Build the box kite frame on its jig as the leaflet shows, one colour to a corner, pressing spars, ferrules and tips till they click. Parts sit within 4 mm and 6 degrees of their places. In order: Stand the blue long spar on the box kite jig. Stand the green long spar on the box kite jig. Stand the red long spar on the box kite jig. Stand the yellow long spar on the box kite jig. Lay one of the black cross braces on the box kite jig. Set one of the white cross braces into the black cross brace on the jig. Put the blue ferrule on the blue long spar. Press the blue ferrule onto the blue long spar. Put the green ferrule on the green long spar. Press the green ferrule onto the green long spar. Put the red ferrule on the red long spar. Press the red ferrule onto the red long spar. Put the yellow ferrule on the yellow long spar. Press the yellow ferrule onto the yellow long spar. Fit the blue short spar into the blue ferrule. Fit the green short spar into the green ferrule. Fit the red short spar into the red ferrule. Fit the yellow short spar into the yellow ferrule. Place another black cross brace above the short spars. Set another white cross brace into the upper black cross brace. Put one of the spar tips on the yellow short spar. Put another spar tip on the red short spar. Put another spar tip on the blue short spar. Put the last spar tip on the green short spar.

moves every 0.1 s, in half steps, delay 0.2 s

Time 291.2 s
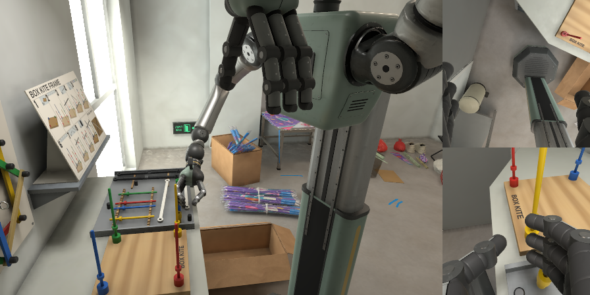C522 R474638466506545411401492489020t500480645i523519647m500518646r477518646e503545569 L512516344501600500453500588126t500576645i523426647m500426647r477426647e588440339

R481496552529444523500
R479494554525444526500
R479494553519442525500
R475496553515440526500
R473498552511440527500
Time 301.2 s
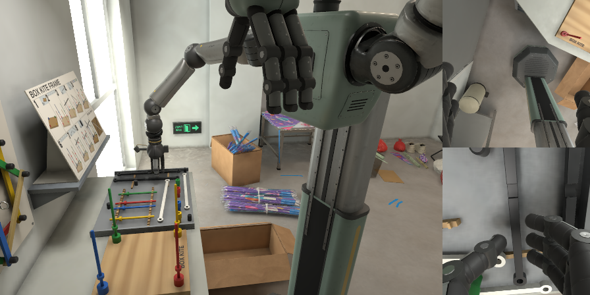C522 R428652544500600500489500599020t500480645i523519646m500518647r477518646e476523559 L511516344501600500453500588126t500576645i523426647m500426647r477426647e588440339

R502528498
R502516500
hold
hold
hold
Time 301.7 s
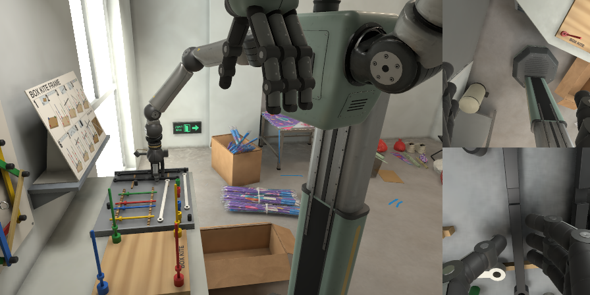C522 R428658544500600500489500599020t500480645i523519646m500518647r477518646e474526556 L511516344501600500453500588126t500576645i523426647m500426647r477426647e588440339

hold
Rt500502500i500499500m500498500r500499500
Rt500505500i500496500m500495500r500495500
R502498498
Rt500505500i500496500m500495500r500495500
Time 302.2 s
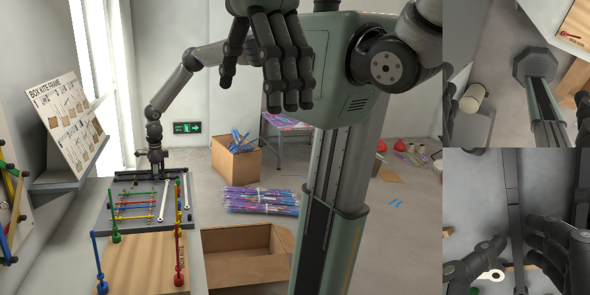C522 R428658544500600500489500599017t500482645i523518646m500517647r477517646e474526556 L511516344501600500453500588126t500576645i523426647m500426647r477426647e588440339

Rt500505500i500496500m500495500r500495500
Ri500496500r500496500
Rt500501500i500501500m500499500r500499500
Rt500509496i500497499m500496498r500497498
Rt500516492i500493497m500492496r500493497
Rt500521489i500489496m500488495r500490496
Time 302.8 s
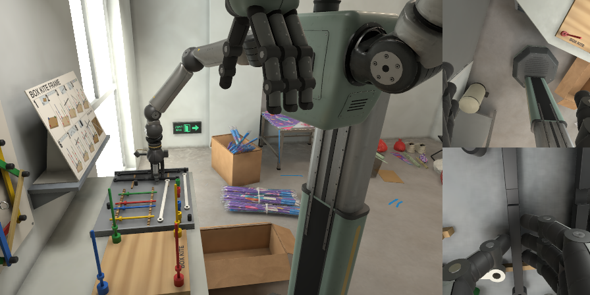C522 R428658543500600500489500599009t500485646i523514647m500513647r477512647e474526556 L512516344501600500453500588126t500576645i523426647m500426647r477426647e588440339

Rr500490496
Rm500488495r500489496
hold
hold
R502488500
R502476500
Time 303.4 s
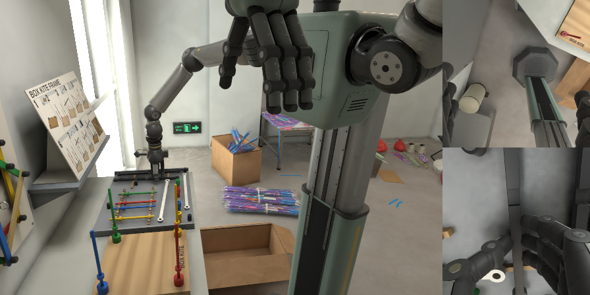C522 R428658543500600500489500599006t500488644i523513646m500512647r477512646e474526556 L512516344501600500453500588126t500576645i523426647m500426647r477426647e588440339

R503456495500502500500
R507436484
R515420459500508500500
R525412433500514500500
R532416415502516498500
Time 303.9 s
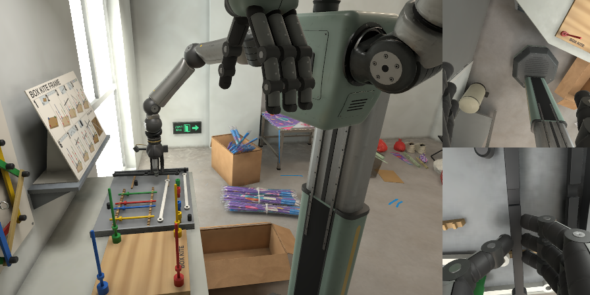C522 R429647541500600500491500600006t500488644i523513646m500512647r477511646e478520562 L511516344501600500453500588126t500576645i523426647m500426647r477426647e588440339

R534426407502516498500
R533436399500518500500
R534440396500518500500
R538444394500518498500e467492473
R538446392500518498500
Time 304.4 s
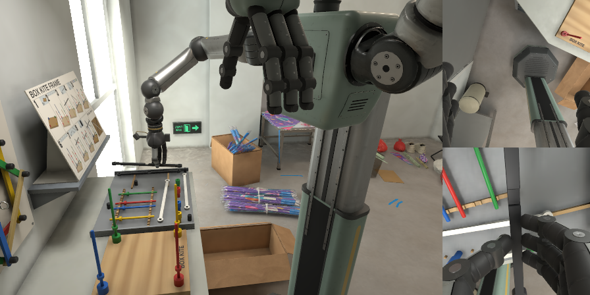C522 R437626516499600500507500600006t500488644i523513646m500512647r477511646e479516563 L512516344501600500453500588126t500576645i523426647m500426647r477426647e588440339

R536450392500518500500
R537452388500520500500t500518491r500489495
R533452387500520498500
R531452387500518498500e437474418
R528454383500518500500e433450398 Le494500501
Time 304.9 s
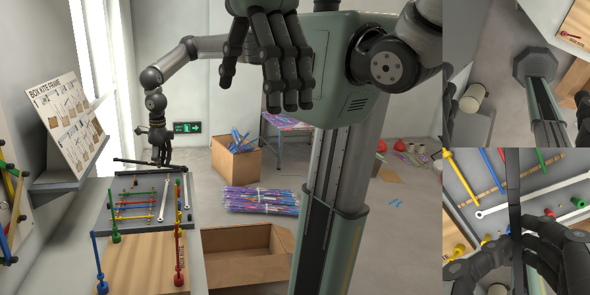C522 R446612487500600500524500597006t500488644i523513646m500512647r477511646e466515549 L512516344501600500453500588126t500576645i523426647m500426647r477426647e588440339

R522456386500518500500e441432387
R520460385500518500500e451438383
R516462385500516500500e463458385
R511466380500516498500e472460379
R503470380500516500500e482468377
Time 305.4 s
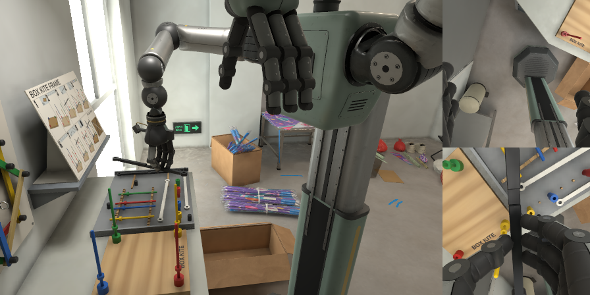C522 R453599452500600500541500591006t500488644i523513646m500512647r477511646e451501519 L512516343501600500453500588126t500576645i523426647m500426647r477426647e588440339

R501480380500516500500e491484380
R501492382498516500500e502482376
R500512409498516500500e507492401
R500528441498514502500
R501532471498508500500
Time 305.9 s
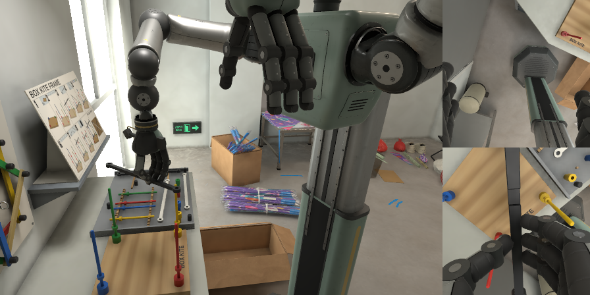C522 R453596422500600501554499584006t500488644i523513646m500512647r477511646e449494487 L512516343501600500453500588126t500576645i523426647m500426647r477426647e588441339

R501526494498504500500
R501518504
R501510506
Rt500518492i500489495
hold
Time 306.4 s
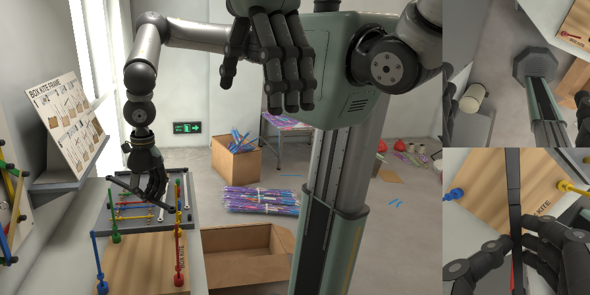C522 R452603416500600500559500581006t500488644i523513646m500512647r477511646e449499482 L512516343501600500453500588126t500576645i523426647m500426647r477426647e588441339

R502498500
hold
R504498497
R513502479502498500500
R521506460502496500500
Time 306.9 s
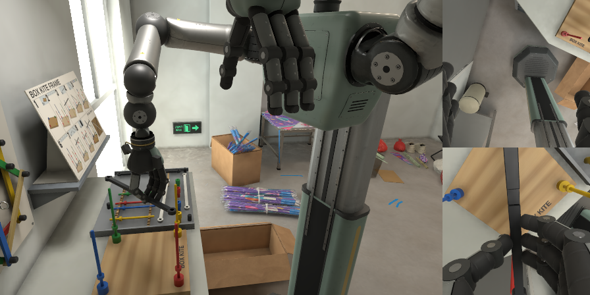C522 R453603416500600500559500581006t500488644i523512646m500512646r477511646e449499482 L512516343501600500453500588126t500576645i523426647m500426647r477426647e588441339

R518508466
R509508484
R504508497
R501508504
R501508504
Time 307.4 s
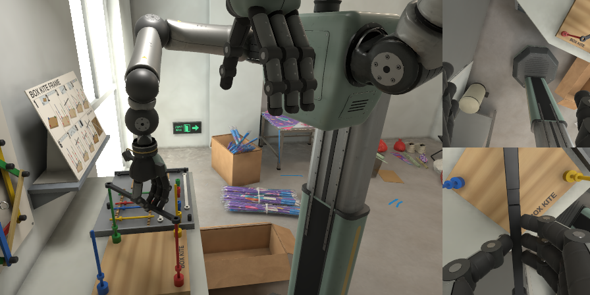C522 R456605409500600501557499582006t500488644i523512646m500512646r477511646e451501474 L512516343501600500453500588126t500576645i523426647m500426647r477426647e588441339

R501508504
R502510502
R502512502
hold
hold
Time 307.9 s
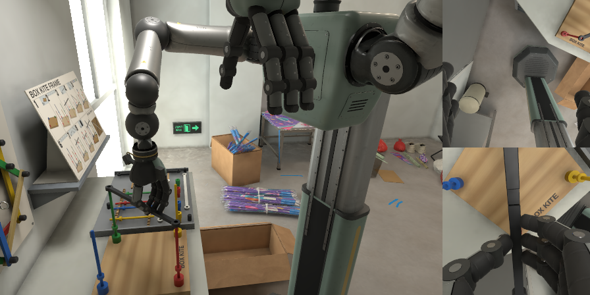C522 R456608409500600501557499582006t500488644i523512646m500512646r477511646e451503474 L512516343501600500453500588126t500576645i523426647m500426647r477426647e588441339

hold
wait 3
R501498504
hold
hold
hold
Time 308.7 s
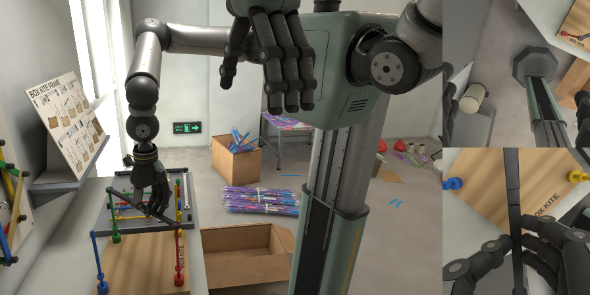C522 R456609409500600501557499582006t500488644i523512646m500512646r477511646e451503474 L512516343501600500453500588126t500576645i523426647m500426647r477426647e588441339

R502520502
R502544502502498500500
R500564502
R500574502
R503578504
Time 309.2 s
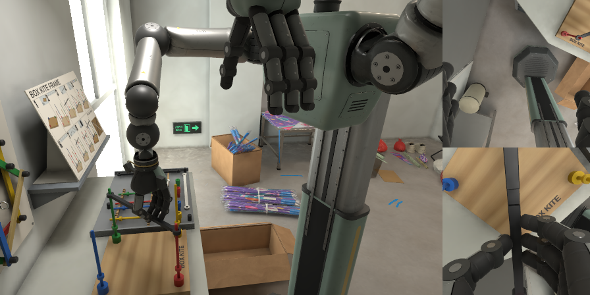C522 R455620409501600502557498582006t500488644i523512646m500512646r477511646e451509471 L512516343501600500453500588126t500576645i523426647m500426647r477426647e588441339

R503578504e510546476
R503574504e512542476
R502562502e511544482
R503544504
R502522502
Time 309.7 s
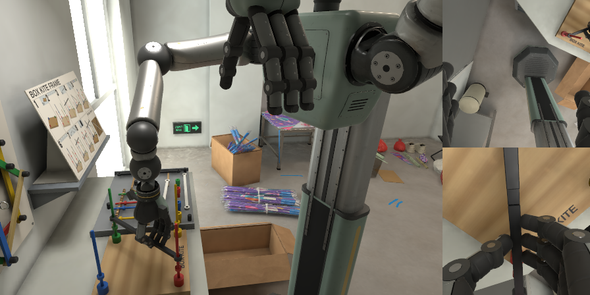C522 R456639409501600502557497582006t500488644i523512646m500512646r477511646e454522466 L512516343501600500453500588126t500576645i523426647m500426647r477426647e588440339

R502510502500500500500
R502506502
hold
hold
hold
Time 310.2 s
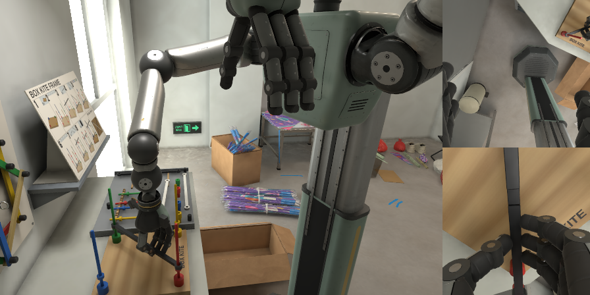C522 R456642409501600502557498582006t500487644i523512646m500511646r477511646e455524465 L512516343501600500453500588126t500576645i523426647m500426647r477426647e588440339

Rt500514493i500493497m500491496r500493497
R501498504t500505498i500497499m500497499r500497499
Rt500499500i500501500m500501500r500501500
R500492502
R502474502i500501500m500501500r500501500
R501452504500502500500t500499500i500501500m500501500r500501500
R500422512500506500500t500497500i500503500m500503500r500503500
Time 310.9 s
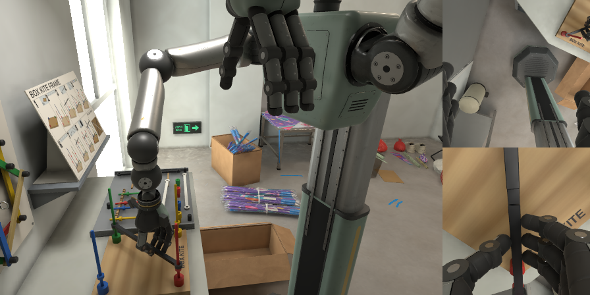C522 R456640409501600502557498582010t500485645i523514646m500513647r477513646e454523466 L512516343501600500453500588126t500576645i523426647m500426647r477426647e588440339

R498398525500512500500t500494500i500505500m500505500r500505500
R494396546500516500500i500504500
R492406567500520500500i500502500
R489420585500524502500r500502500e486444590
R487438598502524500500
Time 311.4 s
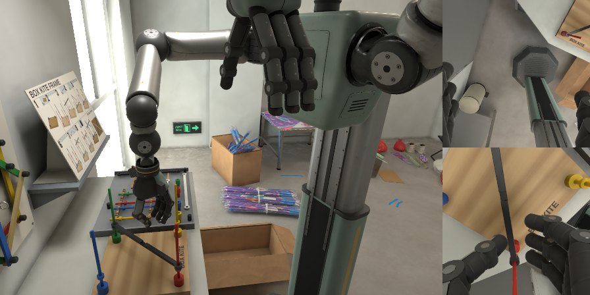C522 R454615418501600502566498575020t500480645i523519646m500518647r477518646e449507481 L512516343501600500453500588126t500576645i523426647m500426647r477426647e588440339

R485452608502524500500
R484466613502526500500
R484484615502528502500
R486504614500530502500
R487524612500532502500
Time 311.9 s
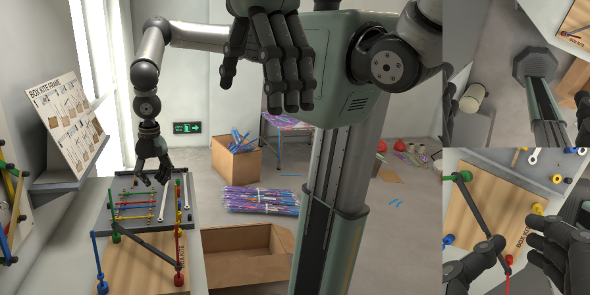C522 R450604451500600502584499554021t500479645i523519646m500519647r477519646e449500511 L512516343501600500453500588126t500576645i523426647m500426647r477426647e588440339

R488542606502530500500e526520587
R489562595502530500500
R488574583502530502500e523546559
R491584577502528502500e523556549 Le495502505
R492588570500524502500e520548535
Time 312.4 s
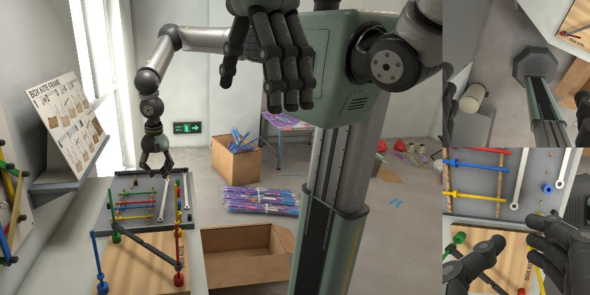C522 R446620477500600503596499527022t500479645i523519646m500519647r477519646e457508535 L512516344501600500453500588126t500576645i523426647m500426647r477426647e588440339

R495594564500522502500
R498598555500520502500
R498584535500514502500
R500570520500508502500e500540490
R501546506e500534490
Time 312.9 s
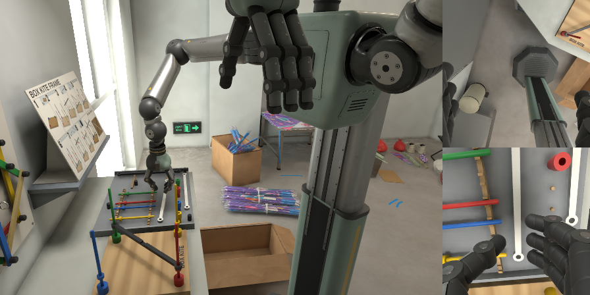C522 R444644491500600503599499510022t500479645i523519646m500519647r477519646e460521540 L512516344501600500453500588126t500576645i523426647m500426647r477426647e588440339

R502530502
R502516502
R504508499
R502502500
hold
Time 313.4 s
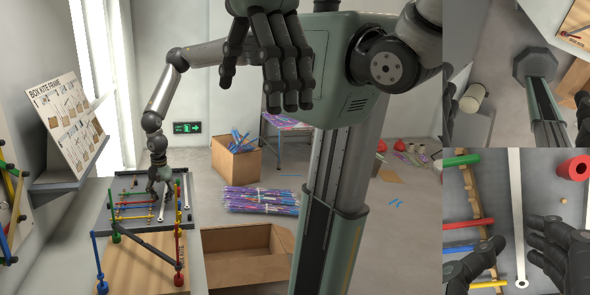C522 R444652492500600503600500509022t500479645i523519646m500519647r477519646e460526538 L512516344501600500453500588126t500576645i523426647m500426647r477426647e588440339

R502498500
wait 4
R504498497
hold
hold
R502498500500502500500
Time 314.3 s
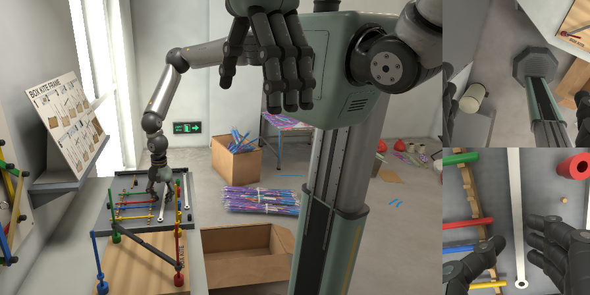C522 R444652491500600503600500509022t500479645i523519646m500519647r477519646e460526538 L512516344501600500453500588126t500576645i523426647m500426647r477426647e588440339

hold
R502508502
R505524503498500500500
R507530503498502500500
R504522501
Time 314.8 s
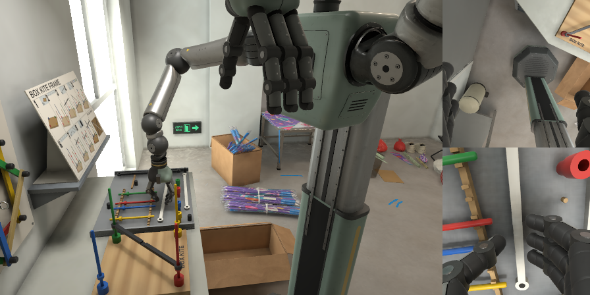C522 R444655492500600503600500508022t500479645i523519646m500519647r477519646e460528537 L512516344501600500453500588126t500576645i523426647m500426647r477426647e588440339

R502510500
hold
hold
R502498500
hold
Rt500503500i500498500m500496500r500497500
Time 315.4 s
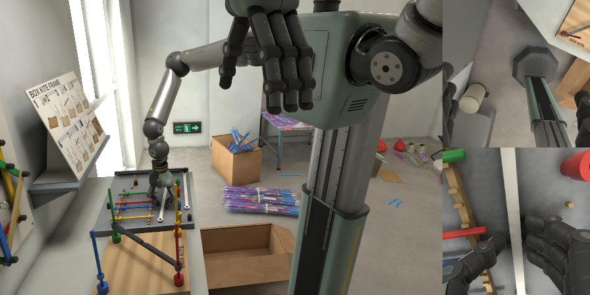C522 R445658492500600502600500507022t500479645i523519646m500519647r477519646e460530536 L512516344501600500453500588126t500576645i523426647m500426647r477426647e588440339

Rt500505500i500496500m500495500r500496500
Rt500505500m500495500r500496500
Rt500505500i500496500m500495500r500496500
Rt500505500i500496500m500495500r500496500
Rt500505500i500496500r500496500
Rt500501499i500501500m500499499r500501500
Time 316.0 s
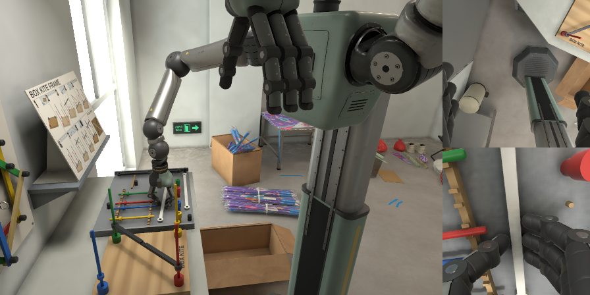C522 R444658492500600502600500507010t500485645i523514646m500513647r477514646e460530536 L512516344501600500453500588126t500576645i523426647m500426647r477426647e588440339

Rt500508497i500498499m500495498r500497499
Rt500516492i500493497m500491496r500493497
Rt500520490i500490496m500488495r500489496
Rm500487495
Ri500490496
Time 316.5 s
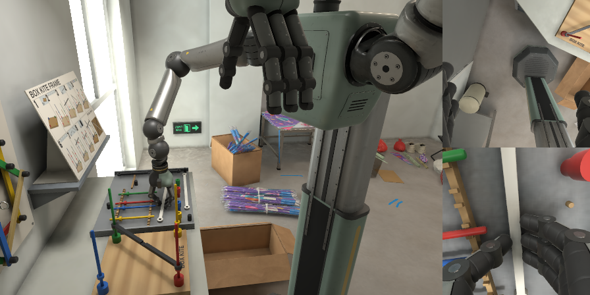C522 R444658492500600502600500507007t500488644i523513646m500512647r477512646e460530536 L512516344501600500453500588126t500576645i523426647m500426647r477426647e588440339

Rm500487495
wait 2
R502488500
R502476500
R503458493500504500500
R503440483500510500500
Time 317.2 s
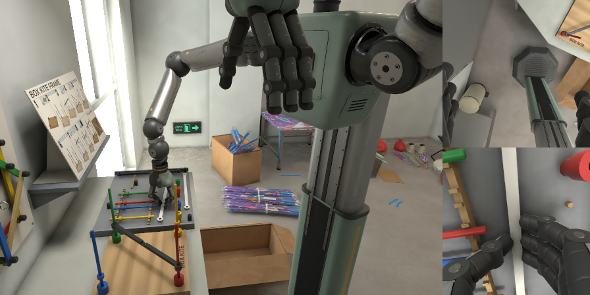C522 R444657492500600502600500507006t500488644i523512646m500512647r477512646e460528538 L511516344501600500453500588126t500576645i523426647m500426647r477426647e588440339

R500424457498518500500
R502416431500524500500
R503420412500528500500e472476454
R504428406500528500500e467476441
R503430402500528500500
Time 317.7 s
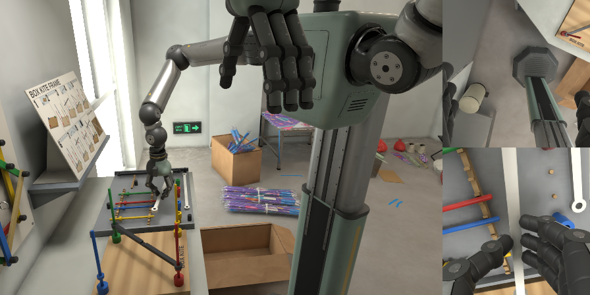C522 R445638481500600501600501492006t500488644i523512646m500512647r477512646e458521535 L512516344501600500453500588126t500576645i523426647m500426647r477426647e588440339

R503434404500526500500
R503436402500526500500
R505434402500524500500
R504434400500522500500e479470414
R502434400500520500500e481452406 Le492500499
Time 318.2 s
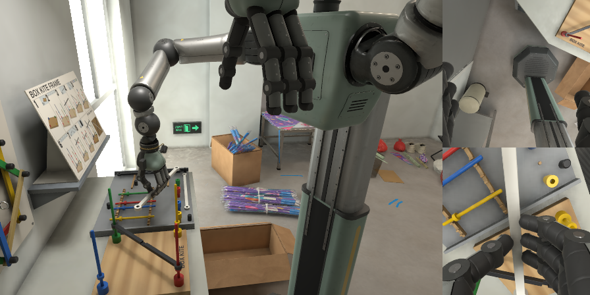C522 R445620454500600501594501467006t500488644i523512646m500512647r477512646e450517516 L512516343501600500453500588126t500576645i523426647m500426647r477426647e588440339

R502434400500520500500e488438401
R503436402500518500500e498428397
R502438400498518500500e506438399
R503448404498518500500e512456408
R503474416498514500500e515472414
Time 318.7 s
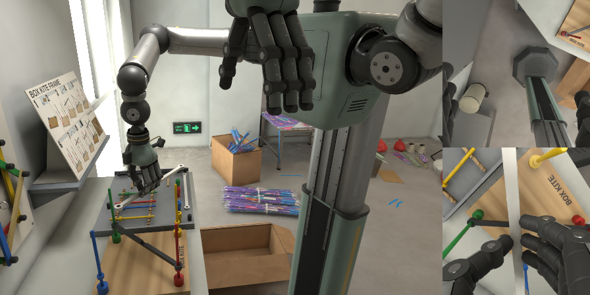C522 R445602426500600501586501450006t500488644i523512646m500512647r477512646e448500490 L512516343501600500453500588126t500576645i523426647m500426647r477426647e588440339

R503502438500510500500
R503520469500506500500
R501524492
R500518502
R501510504
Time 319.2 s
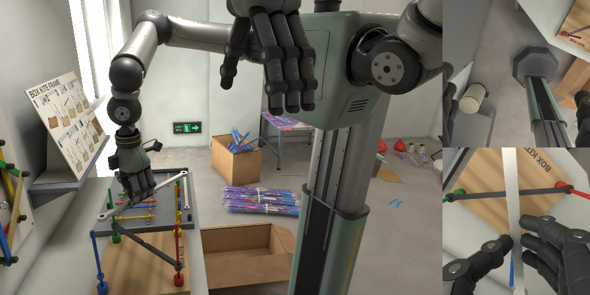C522 R446600409500600501581501441006t500488644i523512646m500512647r477512646e451499475 L512516343501600500453500588126t500576645i523426647m500426647r477426647e588441339

hold
hold
hold
hold
hold
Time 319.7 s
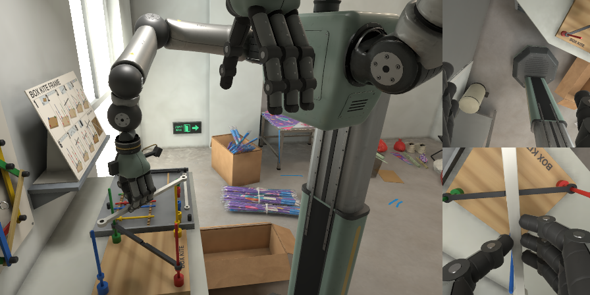C522 R445603409500600500581500441006t500488644i523512646m500512647r477512646e451500475 L512516343501600500453500588126t500576645i523426647m500426647r477426647e588441339

hold
R501498506
hold
hold
R503500504
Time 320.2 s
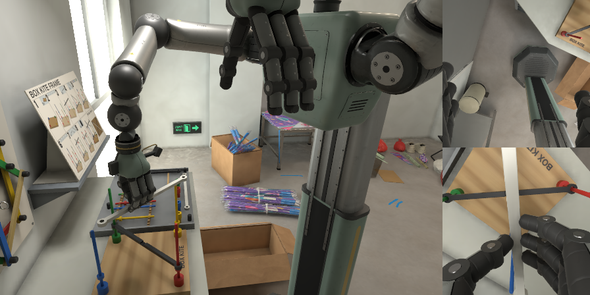C522 R445603409500600500581500441006t500488644i523512646m500512647r477512646e451500476 L512516343501600500453500588126t500576645i523426647m500426647r477426647e588441339

hold
hold
R479500498498500498500
R460502493497500494500
R469506495
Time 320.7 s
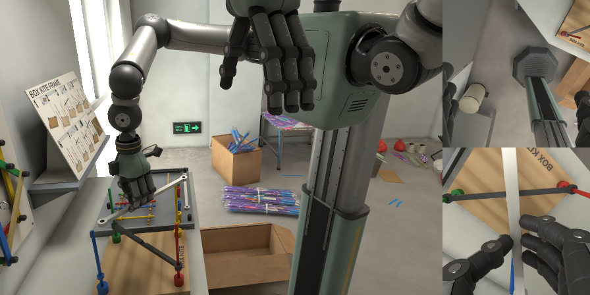C522 R444603409500600500581500441006t500488644i523512646m500512647r477512646e451500476 L512516343501600500453500588126t500576645i523426647m500426647r477426647e588441339

R487510498
R498508500
R502506502
R502508502t500517491m500486494r500489495
R502510502
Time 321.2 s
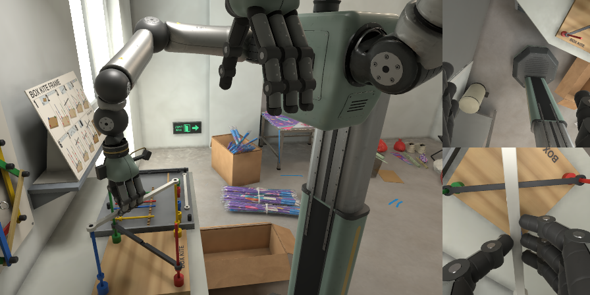C522 R439605408502600499581498441006t500488644i523512646m500512647r477512646e451502474 L512516343501600500453500588126t500576645i523426647m500426647r477426647e588441339

R502510502
R500510502
R500506502
hold
hold
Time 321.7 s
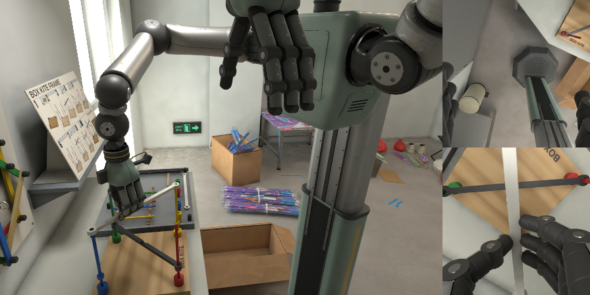C522 R439608408502600499581498441006t500487644i523512646m500511647r477511646e451504474 L512516343501600500453500588126t500576645i523426647m500426647r477426647e588441339

R503520504
R502542502
R502552502
R500554502
R502556502500500498500e507534481
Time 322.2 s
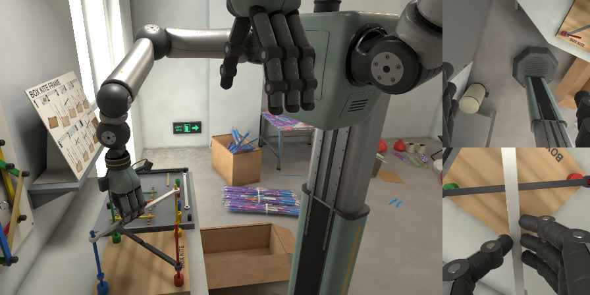C522 R439618408503600499581498441006t500487644i523512646m500511647r477511646e451509472 L512516343501600500453500588126t500576645i523426647m500426647r477426647e588441339

R504556501e509532480
R504560501
R502562502
R502548502
R500532502
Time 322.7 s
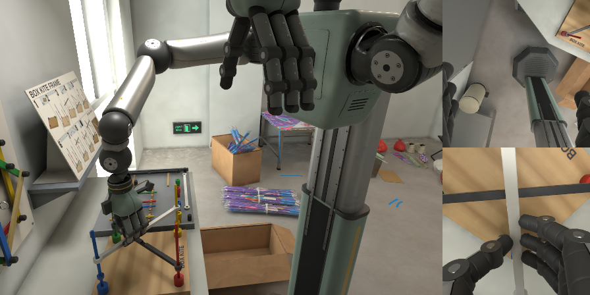C522 R439633407504600499581497441006t500487644i523512646m500511647r477511646e453520468 L512516343501600500453500588126t500576645i523426647m500426647r477426647e588440339

R500518502500498500500
R502508502
hold
Rt500518492r500491496
hold
